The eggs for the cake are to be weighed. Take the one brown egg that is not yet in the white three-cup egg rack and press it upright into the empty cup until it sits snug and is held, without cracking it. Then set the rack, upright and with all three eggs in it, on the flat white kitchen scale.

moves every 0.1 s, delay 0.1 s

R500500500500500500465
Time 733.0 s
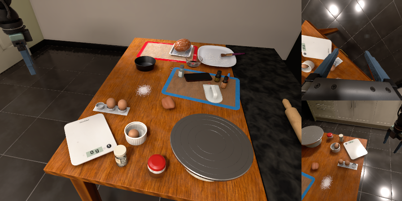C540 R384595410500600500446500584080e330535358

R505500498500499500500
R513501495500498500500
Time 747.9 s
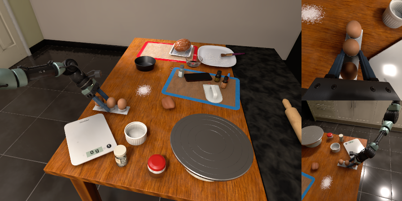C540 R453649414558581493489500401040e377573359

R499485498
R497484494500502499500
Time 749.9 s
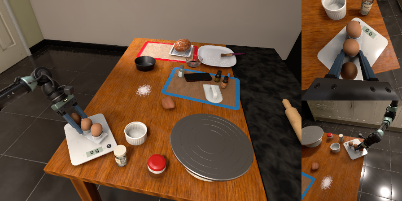C540 R436643374553581474456500410040e365590325

R500506500
R500505500
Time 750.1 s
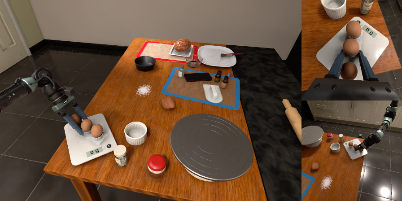C540 R436645374553581474456500410040e365590325

R500504500
R500503500
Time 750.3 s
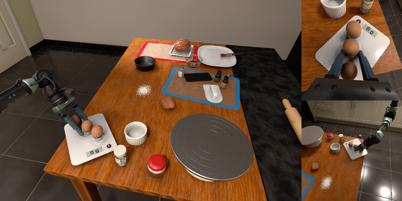C540 R436646374553581474456500410040e365590325

R500502500
hold
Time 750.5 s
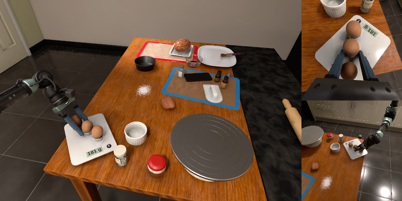C540 R436646374553581474456500410040e365590325

hold
R500502500500500500520
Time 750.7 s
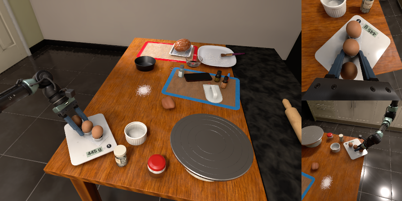C540 R436646374553581474456500410040e365590326

hold
hold
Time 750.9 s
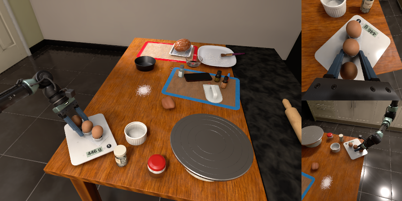C540 R436646374553581474456500410051e365590326

hold
hold
